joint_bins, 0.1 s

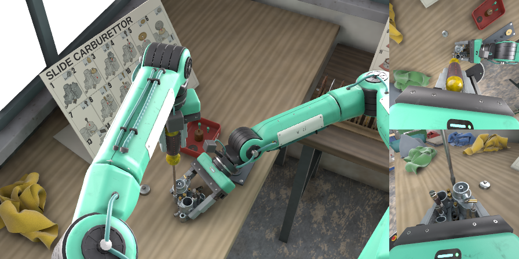R joints 65 52 -83 114 -89 25 -22, 561 -60 20, 28 84 -47, 95 -32 0, 75. L joints 117 8 -97 78 118 -96 33, 573 -45 258, -5 4 -100, -58 -81 -1, 31. Torso joints 504. Base. Camera 139 433 1053, 40 -51 -76, -79 -61 -1

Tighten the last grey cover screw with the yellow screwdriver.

128 128 128 128 128 128 128 151 128 128 128 128 128 128 128 0 128 128 128 128
